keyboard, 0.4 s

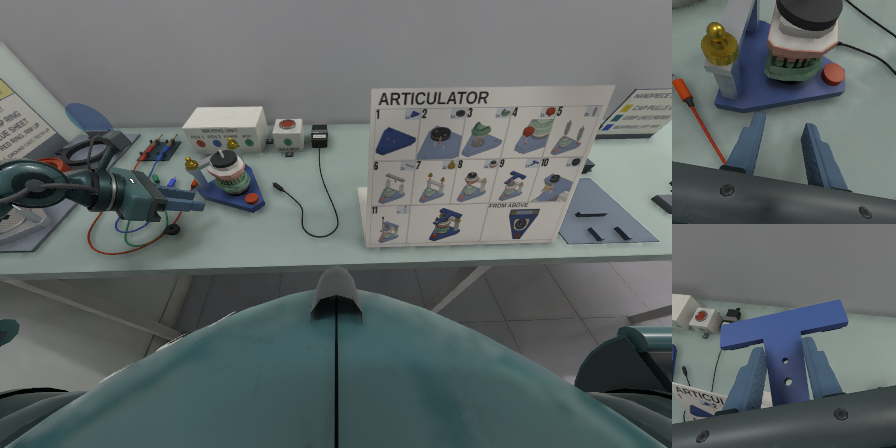R 287 25 443, -30 63 72, 92 -1 40, 35. L -307 348 335, 49 70 52, 73 -1 -68, 36. Base. Head 0 52. Camera 403, 0 79 61, 100 0 0

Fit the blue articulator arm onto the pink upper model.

R> a96 f13 s9 q4 x11
